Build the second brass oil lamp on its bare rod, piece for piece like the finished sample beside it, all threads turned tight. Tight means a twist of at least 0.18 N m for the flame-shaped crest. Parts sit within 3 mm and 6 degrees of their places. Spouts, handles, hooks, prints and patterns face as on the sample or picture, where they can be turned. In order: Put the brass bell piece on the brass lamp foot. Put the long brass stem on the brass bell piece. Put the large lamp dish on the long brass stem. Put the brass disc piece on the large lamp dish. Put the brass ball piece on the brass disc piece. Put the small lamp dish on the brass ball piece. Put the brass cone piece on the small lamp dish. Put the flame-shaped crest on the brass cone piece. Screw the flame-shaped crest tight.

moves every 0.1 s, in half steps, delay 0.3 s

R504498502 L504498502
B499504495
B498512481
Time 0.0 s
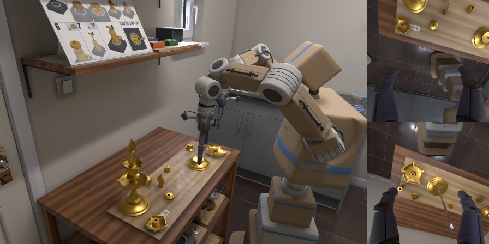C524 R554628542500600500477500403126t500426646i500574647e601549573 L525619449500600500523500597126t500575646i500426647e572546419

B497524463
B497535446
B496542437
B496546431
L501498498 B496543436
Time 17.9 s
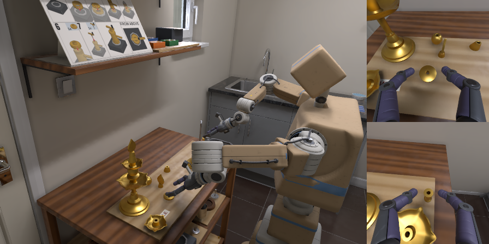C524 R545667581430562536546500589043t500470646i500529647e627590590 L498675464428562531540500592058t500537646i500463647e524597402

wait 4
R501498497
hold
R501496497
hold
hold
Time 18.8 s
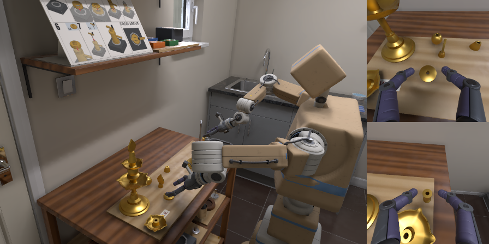C524 R545667581430561537546500589043t500470646i500529647e627591590 L498675464428562531540500592058t500537646i500463647e524597402

R496514502t500505500i500496500
R492530506t500509498i500487497
R490544507t500504500i500496500
R495544504t500512497i500483495
R500538500500500500500t500498501i500503501
R502526499i500504501
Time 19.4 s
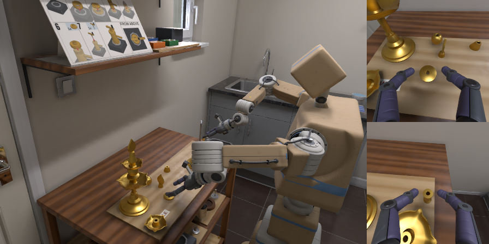C524 R544670581430561537546500589035t500474646i500526647e626593589 L498675464428562531540500592058t500537646i500463647e524597402

R502512499i500509502
Ri500505501
Ri500502500
hold
Rt500506500i500495500
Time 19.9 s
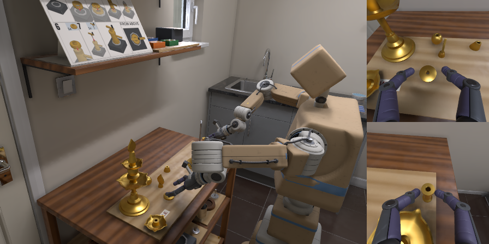C524 R543679582430562537547500588031t500475646i500523646e625598588 L498675464428562531540500592058t500537646i500463647e524597402

hold
Rt500506500
Rt500506500i500495500
Rt500506500i500495500
Rt500506500i500495500
Rt500506500i500495500
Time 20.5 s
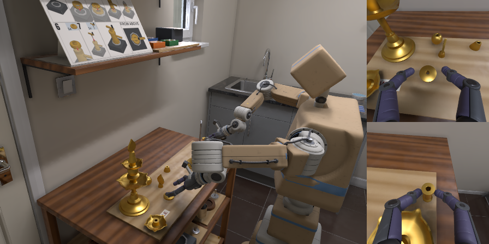C524 R543679582430562537547500589024t500480646i500521647e625598588 L498675464428562531540500592058t500537646i500463647e524597402

Rt500501500i500495500
Rt500513494i500482492
Rt500524486i500465480
Rt500534478i500455467
Rt500532479
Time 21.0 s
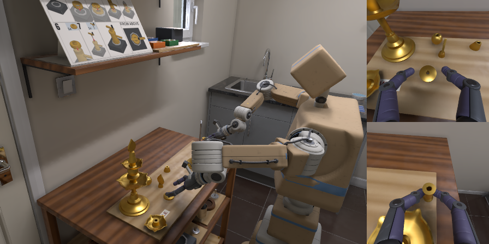C524 R543679582430561537547500589013t500486647i500516647e625598588 L498675464428562531540500592058t500537646i500463647e524597402

Rt500532480i500455468
hold
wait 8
R502484499
R502470499
R503446497
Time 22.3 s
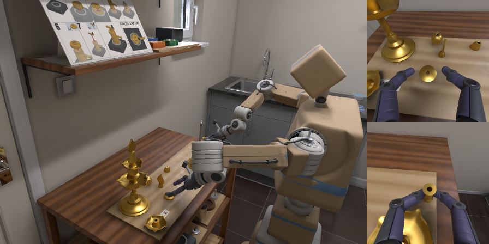C524 R543679582430562537547500589009t500489645i500515646e625598588 L498675464428562531540500592058t500537646i500463647e524597402

R506428489500498500500
R509416465500490500500
R510410443500484500500
R511408427500482500500
R513412422500480500500t500531481i500455467
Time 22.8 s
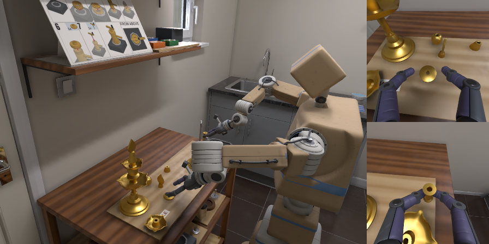C524 R544668580430561536545500589009t500489645i500515646e626593589 L498675464428562531540500592058t500537646i500463647e524597402

R513412422500480500500
R512410420500478500500
R512412420499478498500
R515412421501480497500
R514412419500480500500
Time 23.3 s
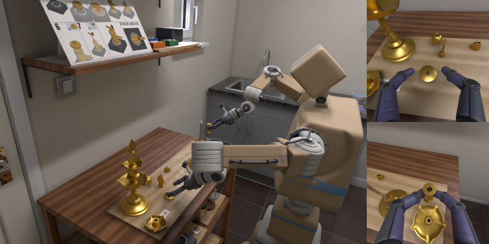C524 R546648564425561524531500595009t500489645i500515646e627578587 L498675464428562531540500592058t500537646i500463647e524597402

R513414422500480500500
R512416424500478500500
R513420431500480500500e516450473
R511440447500486500500
R509460465500490500500
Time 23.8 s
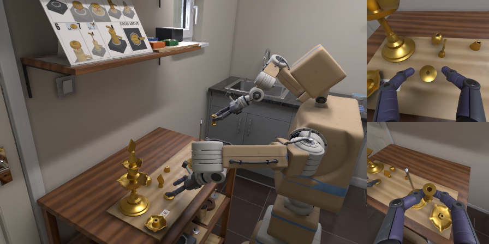C524 R549624542422562509512500599009t500489645i500515646e628563579 L498675464428562531540500592058t500537646i500463647e524597402

R505478482
R503486492
R503492497498498501500
hold
R504498500
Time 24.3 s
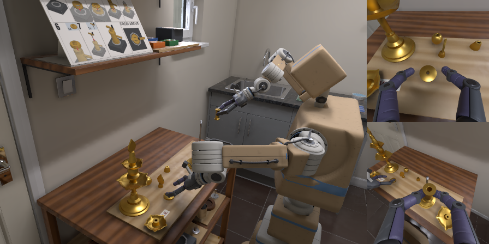C524 R550613531421562502502500600009t500489645i500515646e631554574 L498675464428562531540500592058t500537646i500463647e524597402

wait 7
R504498500
Ri500454466
hold
R503496501
R498496501
R480496500
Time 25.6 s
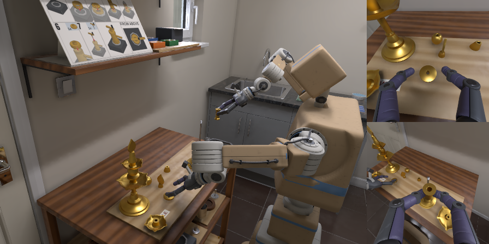C524 R550613531421562501501500600009t500489645i500515646e631554575 L498675464428562531540500592058t500537646i500463647e524597402

R458498499503500501500
R436496498
R425498499503500501500
R436500500503500501500
R455504498
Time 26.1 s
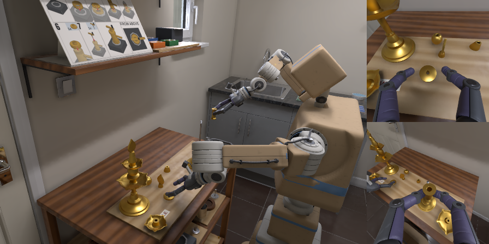C524 R544613531421562501501499600009t500489645i500515646e629555574 L498675464428562531540500592058t500537646i500463647e524597402

R480506500
R496508500
R503508501
R504508500
R504508500
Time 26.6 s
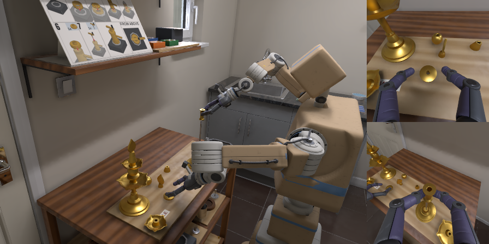C524 R531614531421562502501498600009t500489645i500515646e621559570 L498675464428562531540500592058t500537646i500463647e524597402

R504508500
hold
hold
hold
R504522500
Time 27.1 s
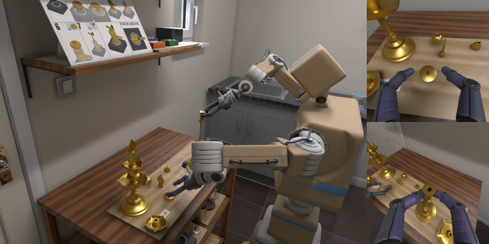C524 R531617531421561502501498600009t500489645i500515646e620561570 L498675464428562531540500592058t500537646i500463647e524597402

R503548501t500530482i500454465
R503574501
R504588500e473550503
R504596500
R504592500
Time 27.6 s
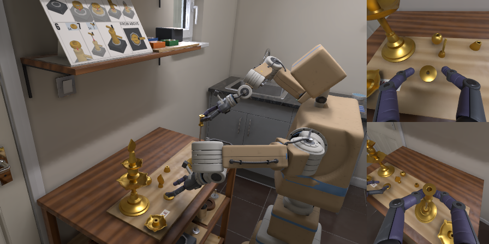C524 R531624531421561502501498600009t500489645i500515646e619564571 L498675464428562531540500592058t500537646i500463647e524597402

R504596500
R504594500
R504584500
R504574500
R504552500
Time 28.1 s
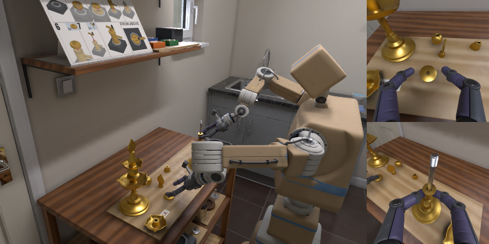C524 R531649531421562502501498600009t500489645i500515646e613578572 L498675464428562531540500592058t500537646i500463647e524597402

R504530500
R504510500
hold
hold
Rt500524487i500463476
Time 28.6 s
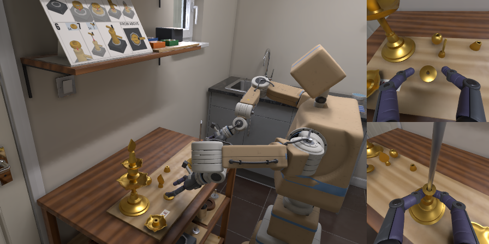C524 R531664531421561502501498600009t500489645i500515646e610590573 L498675464428562531540500592058t500537646i500463647e524597402

Rt500508497i500486495
Rt500499500i500501500
Rt500497500i500503500
R502500499t500495500i500504500
Rt500492500i500506500
Rt500492500i500506500
Rt500495500i500502500
hold
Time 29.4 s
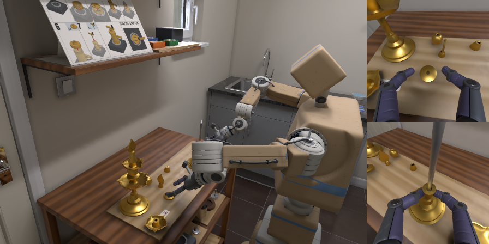C524 R532664531421561502501498600016t500485646i500518646e610591573 L498675464428562531540500592058t500537646i500463647e524597402

hold
R522482501t500497500i500503500
R540468502
R557466510
R563476522
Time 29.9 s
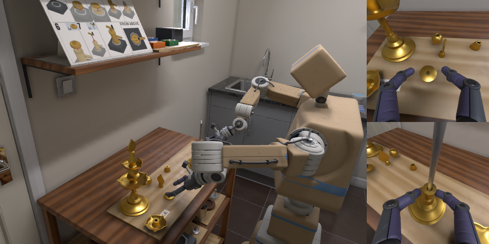C524 R532664531421561502501498600027t500477646i500522646e610591573 L498675464428562531540500592058t500537646i500463647e524597402

R560500546
R557522569e570516567
R556538582497502499500
R557542588
R556542587
